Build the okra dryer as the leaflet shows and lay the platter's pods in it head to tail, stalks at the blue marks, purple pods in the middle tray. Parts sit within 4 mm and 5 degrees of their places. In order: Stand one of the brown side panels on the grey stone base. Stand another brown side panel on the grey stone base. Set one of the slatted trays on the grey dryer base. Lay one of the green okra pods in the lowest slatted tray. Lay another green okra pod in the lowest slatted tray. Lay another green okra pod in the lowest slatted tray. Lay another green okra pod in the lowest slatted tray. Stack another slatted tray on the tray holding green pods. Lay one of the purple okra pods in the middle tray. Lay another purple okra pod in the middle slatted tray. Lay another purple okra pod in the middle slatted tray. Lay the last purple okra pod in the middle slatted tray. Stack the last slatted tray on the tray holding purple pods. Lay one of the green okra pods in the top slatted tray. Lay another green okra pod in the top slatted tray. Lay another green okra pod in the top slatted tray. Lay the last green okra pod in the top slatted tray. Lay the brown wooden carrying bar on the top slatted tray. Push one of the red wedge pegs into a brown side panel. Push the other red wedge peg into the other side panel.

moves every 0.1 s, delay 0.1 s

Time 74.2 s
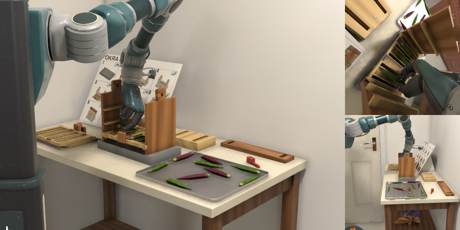C515 R459620678450586508557539428011t515535624i523560625m506560625r490542557l478541552e493512638

hold
hold
hold
R498501500501499500500
R496503500
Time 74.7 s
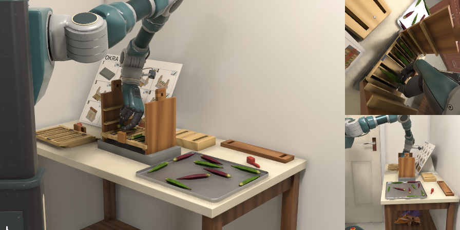C515 R459620678450586508557539428011t515535624i523560625m506560625r490542557l478541552e493512638

R496503500501499500500e494500504
R497503500e493499504
hold
hold
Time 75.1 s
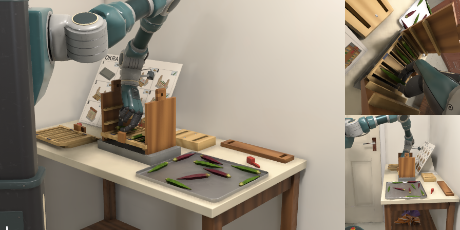C515 R458622678450586508558540429011t515535624i523560625m506560625r490542557l478541552e491511639

hold
Rt500502499i500498499
Rt501500500i500500501m500499500
Rt500499500i500501500m500501500
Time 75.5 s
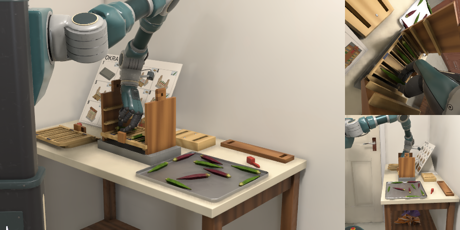C515 R458622678450586508558540429011t515534624i523561625m506560625r490542557l478541552e491511639

Rt500499500i500502500m500502500
R499499499t500498500i500503500m500503500
Rm500503500
Ri500503500
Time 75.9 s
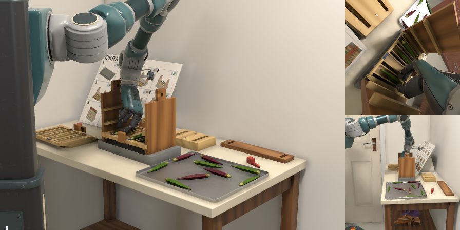C515 R458622679450586508558540429015t515532624i523562625m506562625r490542557l478541552e491511639

hold
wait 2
R500481496500499500500e508493492
R500462492500496499500e515483483
R495446485501489498500t500499500m500501500r500499502l500499502e512471479
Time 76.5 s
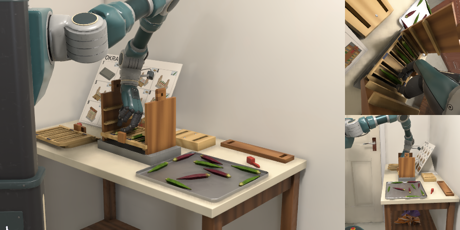C515 R458617678450586507559540429018t515531624i523565625m506564625r490542557l478541552e494507636

R488441477500480496500t500498500r500499504l500498503e505466479
R480444471500470494500l500499502e502471482
R474453466501464493500t500498501l500500502e501480486
R471463465502461493500r500500502e496483491
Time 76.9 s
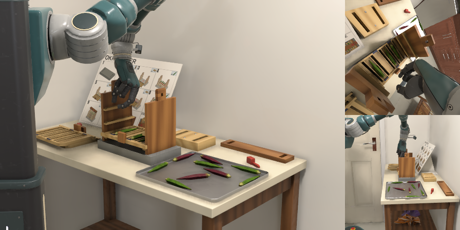C515 R453594667456589493581536453020t515530624i523565625m506565625r490541561l478540555e495495627

R470469465503460494500l501500502e486476493
R474471465503460494500r500500502
R480469465505461494500r500500502l500500502
R494464466506461495500r500500502l500500502
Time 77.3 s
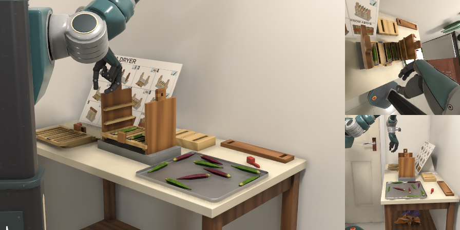C515 R443581652474593476596529507021t515529625i523565625m506565625r490541563l479540557e490484623

R509459467506461496500r500500502e525485457
R528456472506466497500e546500443
R542456478506472497500r500499501l501499501e560519433
R552459484505479498500e565541432
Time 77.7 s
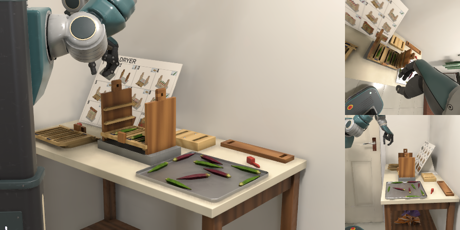C515 R450564640492597476580521556021t515529625i523565625m506565625r490541565l478540559e507483599

R557464487504484498500e561563439
R558470489503488499500e553583452
R557477489503490499500
R542487492502494499500e522576483
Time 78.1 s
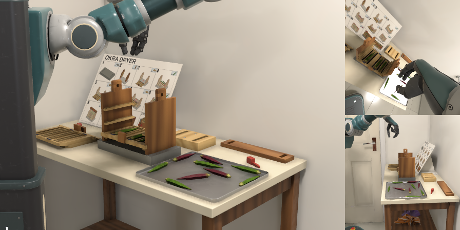C515 R472551636497598481566516573021t515529625i523565625m506565625r490540566l479539560e525504581

R522496495500497499500e508540492
R508499498e503516495
R504499499500499498500e503509493
R506499499e502506491
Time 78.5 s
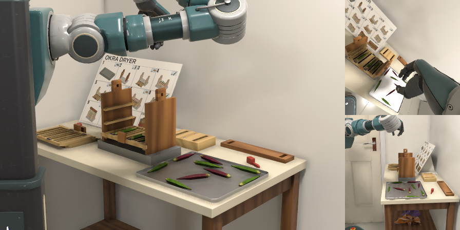C515 R484547634499598482561515578021t515529625i523565625m506565625r490540566l479539560e531524575

R508498498e502505488
R507499498501499500500
R506499498
R506498498
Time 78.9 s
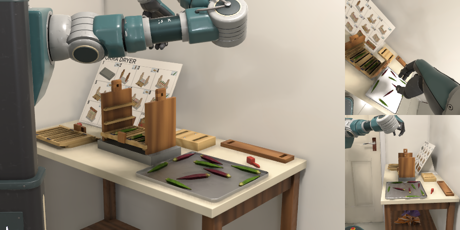C515 R488548633500599483561514578021t515529625i523565625m506565625r490540566l479539560e531526571

R507498497501500500500
R507498498
R507498498501499500500
R507498498
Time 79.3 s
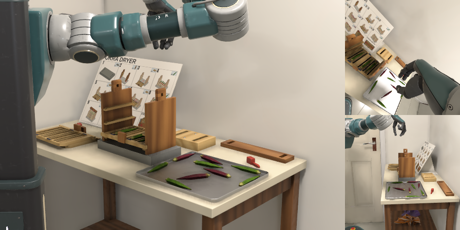C515 R492547632500599484560513579021t515529625i523565625m506565625r490540566l479539560e530520560

R507499498
R507499498501499499500
R517502495502499499500
R537509490503500499500
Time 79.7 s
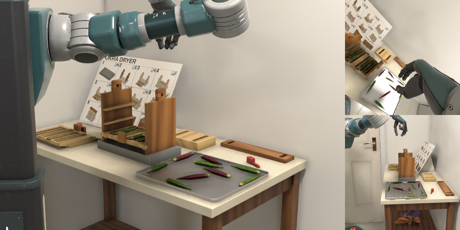C515 R495547631500599485559512580021t515529625i523565625m506565625r490540566l479539560e529518555

R554518485505502500500
R560528483505503500500
R557537484505503499500
R553544488505503499500
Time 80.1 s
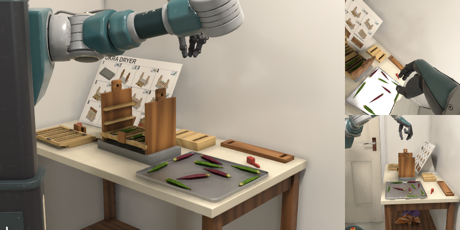C515 R518557625499600491561508579021t515529625i523565625m506565625r490540566l479539560e518517528

R548549491504502499500e490513479
R543554493503501499500
R537559496503501499500
R533562498
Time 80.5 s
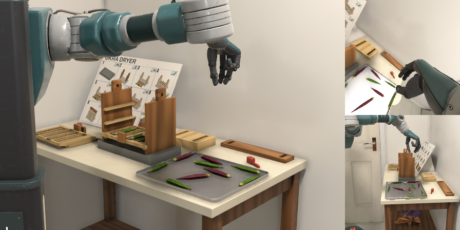C515 R535575622499600496563504578021t515529625i523565625m506565625r490540566l479539560e515520522

R529563499502500499500e509515509
R526565500e512519514
R523565501502500499500e513520517
R520564501e514521521
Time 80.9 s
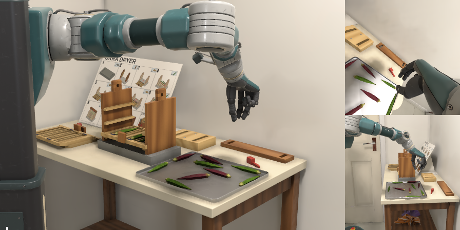C515 R549605621499600499563502578021t515529625i523565625m506565625r490540566l479539560e520528527

R516557501e513521521
R509543501
R503527502
R500512501
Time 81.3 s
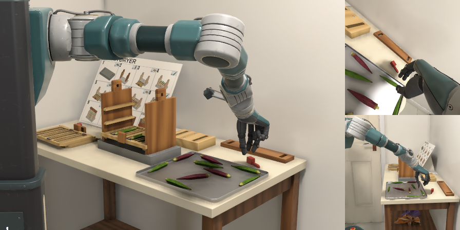C515 R555625621499600500563501577021t515529625i523565625m506565625r490540566l479539560e523534533

hold
R499499500500500499500
hold
hold
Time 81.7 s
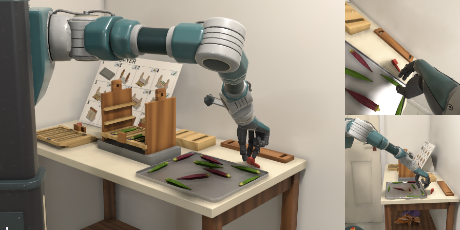C515 R555628621499600500563500577021t515529625i523565625m506565625r490540566l479539560e524535534

R500510501
R502519501
R502521502
R500516501
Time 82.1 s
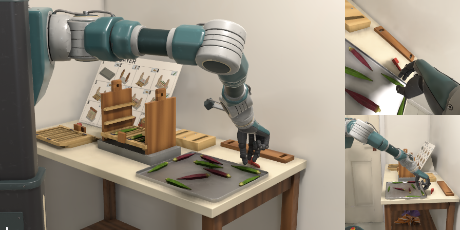C515 R556633621500600500563500577021t515529625i523565625m506565625r490540566l479539560e525538536

R498509499
R497503498
R497501497
R497502497
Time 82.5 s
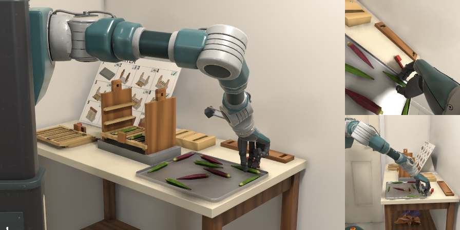C515 R556636621500600500563500578021t515529625i523565625m506565625r490540566l479539560e525540537

R497505497
R497506498
R497504498
R497502497
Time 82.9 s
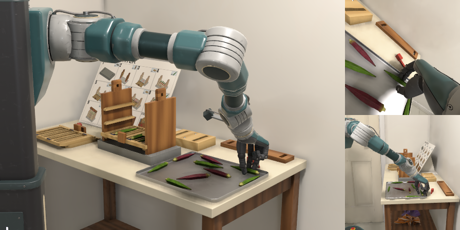C515 R555638620500600500563500577020t515529625i523565625m506564625r490540566l479539560e524541536

hold
Rt500498500
hold
Rt500497500
Rt500496501
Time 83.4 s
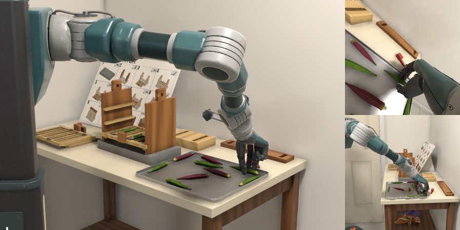C515 R555638620500600500563500578019t515530624i523565625m506564625r490540566l479539560e524541536

Rt500500501i500498500m500497500
Rt500502501i500496500m500495500
Rt500503500i500496500
Rt500504500i500496500m500495500
R499502500t500505500i500495500m500495500
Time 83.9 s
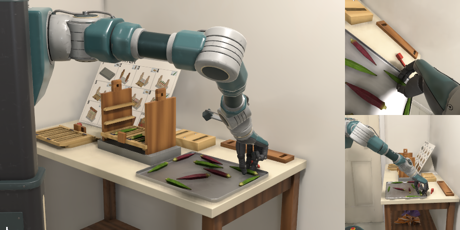C515 R554638619500600500563500577013t515532624i523561625m506559625r490540566l479539560e524541536

Rt500499500i500497500m501500500
Rt500504498i500499499m500499498l500500499
Rt501508498i499498499m500497498r500500497l500500498
Rt501508498l501500497
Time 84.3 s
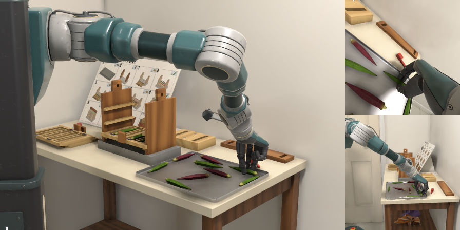C515 R554638619499600500563501577012t515532624i524559625m506559625r490540565l479539559e524541536

Rr500500497
Rt501508498i500497499r500500497l501500497
Rr500500497
Rr500500497l500500498
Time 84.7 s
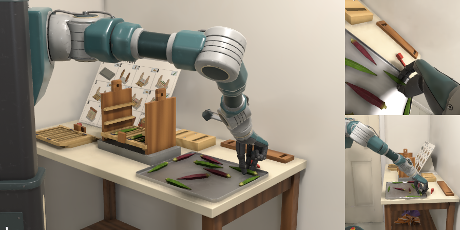C515 R554638619499600500563501578011t515533624i524559625m506559625r490540561l479539555e524541536

R499499500
R497485502501499499500r500501498l500501499
R493468505501497500500e498484493
R483453512500494500500
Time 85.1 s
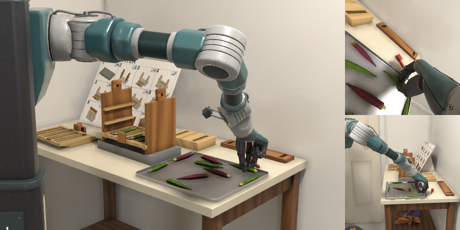C515 R554632620500600500562500579011t515533624i524560625m506559625r490540559l479540554e523538534

R473446521500491500500m500496499r499501499l500501499
R465446528500488500500
R462449531499486500500e502485506
R461452532499485500500r500501499
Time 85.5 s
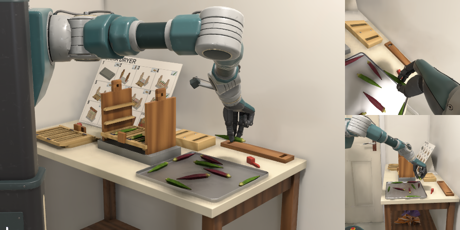C515 R541610630500600500549500587011t515533624i524560625m507559626r490541558l478541553e523528534

R461452533499485499500
R461452534499485499500
R462451535499485499500
R462453537498484498500
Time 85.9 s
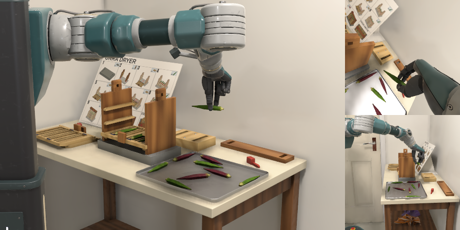C515 R526590645502600499528501596011t515533624i524560625m507558626r490542557l478541553e526526541

R460457538498482496500
R454467541497479493500
R448480541497476491500
R443499539497473489500
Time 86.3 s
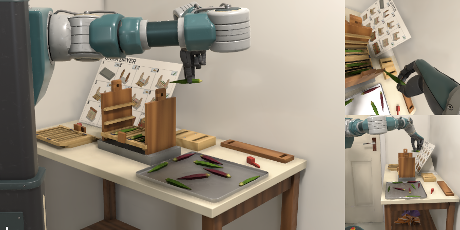C515 R508576661512599496499504600011t515533624i524560625m507559626r490542557l478541553e531530562

R443516534498472488500
R447533526500473490500
R452545518501474492500
R458554511501476494500
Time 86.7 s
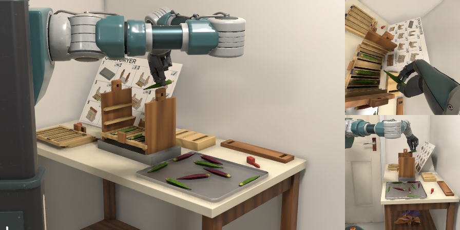C515 R487588674527596503461509592011t515533624i524560625m507559626r490542557l478541553e531537584

R462558507501477496500
R467560505502479497500e493516523
R470558504502481498500e493515521
R478547502502486499500
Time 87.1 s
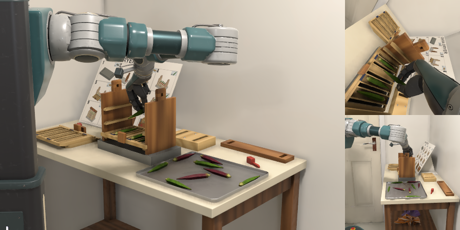C515 R473612678530595513435510576011t515533624i524560625m507559626r490542557l478541553e528545595

R487535500501492499500
R495518499
R498506499
hold
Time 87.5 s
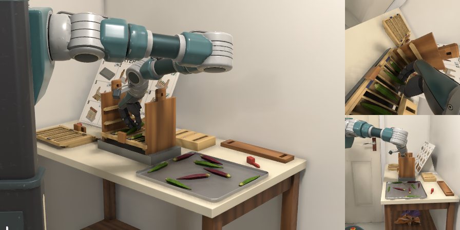C515 R469621678530594516430510571011t515533624i524560625m507559626r490542557l478541553e526548598

hold
R500501499500497500500
R501503499499495499500
R501503499
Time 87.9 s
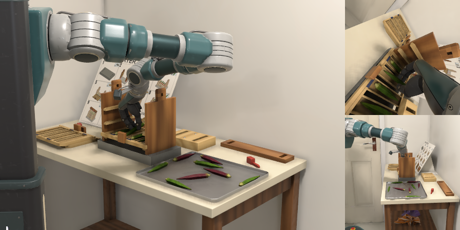C515 R470622678529594516428511568011t515533624i524560625m507559626r490542557l478541553e526548598

R500503500
hold
hold
Rt502507498m499495497
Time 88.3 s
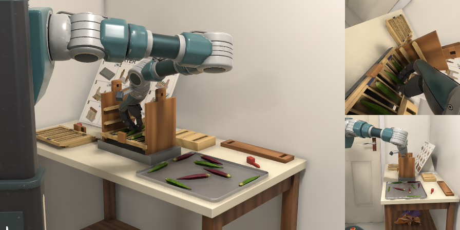C515 R470623678530594516427511568011t515533624i524559625m507559626r490542557l478541553e526548598

hold
Rt501505499i500498500m499497499
R499499499t500502500i500499500m500499500
R499498499t499500500i500501500m501501501
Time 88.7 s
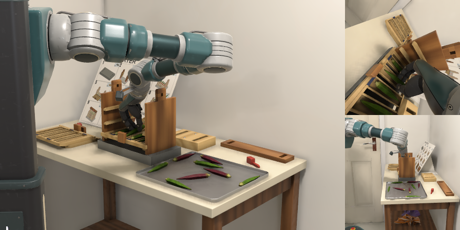C515 R470623678530594516427511568011t516532625i524559625m506558625r490542557l478541553e526548598

Rt500499500i500502500m501502501
Rt500499500i500502500m500503500
Rt500498500i500503500m500503500
Rt500497500i500503500m500504500r500500501l500500501
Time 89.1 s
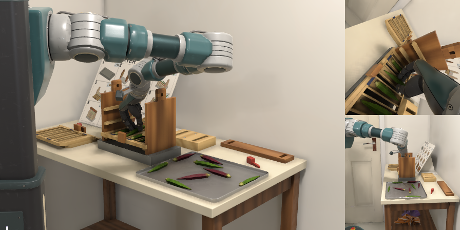C515 R470623678530594516427511568016t515531625i524562625m507561626r490542557l478541553e526548598

Rt500498500m500504500r500499504
Rl500499502
R499496498i500501500m500501499l501498503
R499482496500502500500r500500502l501498503
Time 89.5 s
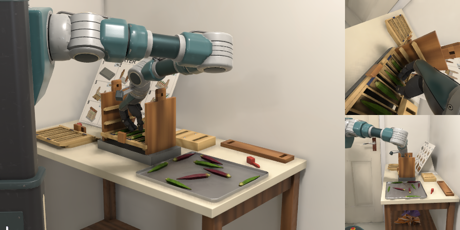C515 R470622678530594516427511568021t515529625i524564625m507565626r490541561l478540555e526548598

R499466492500505500500r500500502l501499503
R500453481500513500500r500500502l500500502
R498447471499521500500r500500502l500500502
R486447474499526501500r500500502
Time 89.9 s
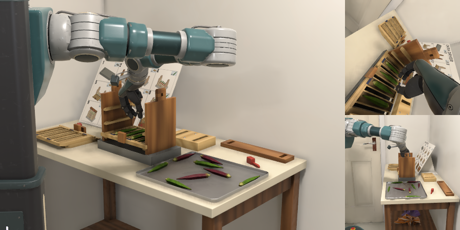C515 R470605671532594510440511579021t515529625i524565625m507565625r490541564l479539558e529543592

R471452485498529502500r500500502l500500501
R454458500498531502500l500501501e475506562
R444465512497531502500e460506581
R441477525497532503500
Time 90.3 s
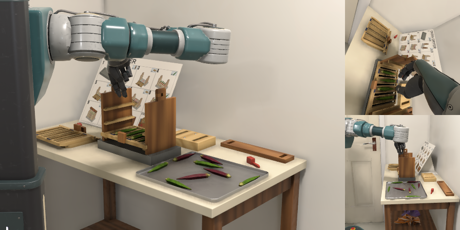C515 R454587669530595495478512597021t515529625i524565625m507565625r490541566l478539559e520544614

R444491535497533505500
R452507544498533506500
R460521549499531507500
R466532550500529508500e452518530
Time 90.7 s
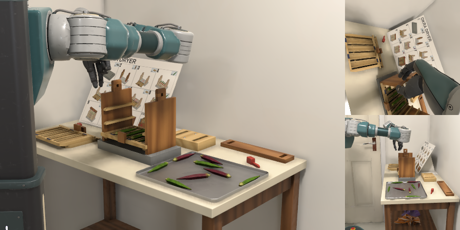C515 R434589687516597481523516596021t515529625i524565625m507565625r490541566l478539559e496550639

R469537549501527508500e455518523
R471541547502526508500
R472544544502524509500r500499500
R475547540503522508500
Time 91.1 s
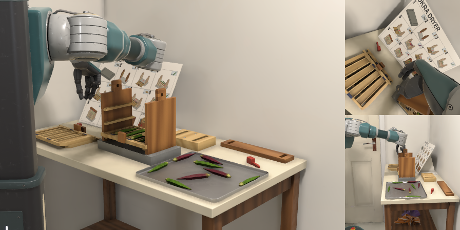C515 R421605707496598479555520581021t515529625i524565625m507565625r490541566l478539559e476558647

R478548534504519507500
R485542522503513504500
R492532511503506502500
R497517504502502501500
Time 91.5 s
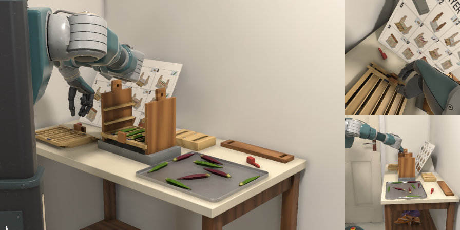C515 R415621717487598483568522570021t515529625i524565625m507565625r490540566l478539559e464564649

hold
hold
hold
R498509498e498501500
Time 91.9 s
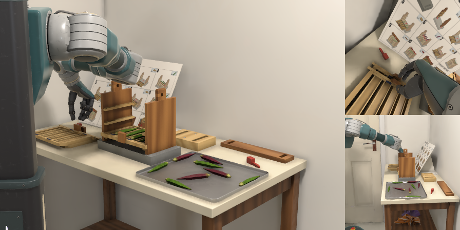C515 R414624718486598484569521569021t515529625i524565625m507565625r490540566l478539559e463566648

R497517498
R495516496
R493511494
R494509494
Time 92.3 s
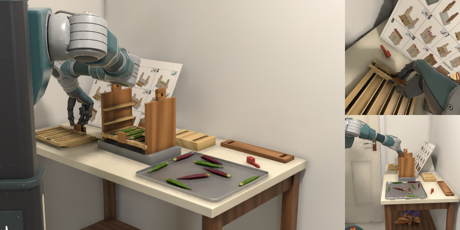C515 R413630717486598484569521569021t515529625i524565625m507565625r490540566l478539559e461568648

R496508496
R499506497
hold
Rm500503502
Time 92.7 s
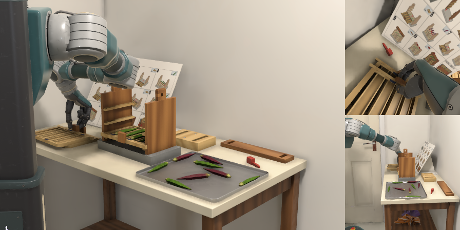C515 R412631716486598485569521570020t515529625i524565625m507562624r490540566l478539559e461569648

hold
Rt500509500i497495500m498500502
Rt501512499i498493499m498498501
Ri498492498
Rt501508498i499491497
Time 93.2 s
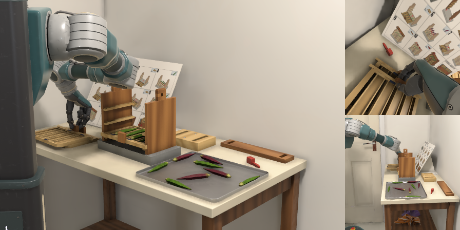C515 R412631716486598485569520570009t516536625i521559625m505559624r490540566l478539559e460569648

Rt501513497i499491497
Rt501518495i500491497
Rt501519494
Rt501520493
Rt500520493m500499500
Rt500520493
hold
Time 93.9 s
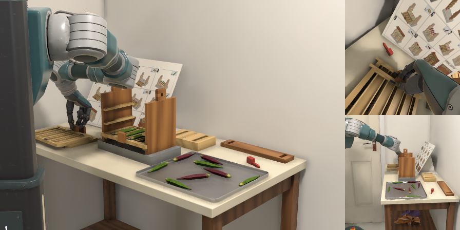C515 R412631716486598485569521570007t515538625i522560625m505560625r490540566l478539559e460569648

hold
R501492499
R501480497500499500500
R499469491500494500500t498504498
R497467482500487500500t499506497m499495499
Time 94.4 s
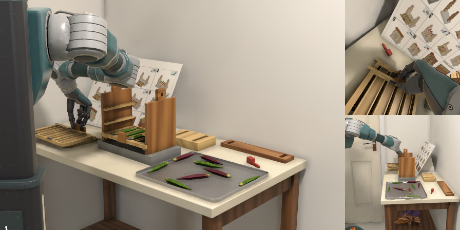C515 R412627716486598485568520571008t514539625i522560625m505563626r490540566l478539559e464567648

R496474474500481500500i499491497e526490497
R495482469500477500500t501512495i499494498m499497500e528492495
R495487467500474500500t503516494
R495490467500474500500t504521492m500496499
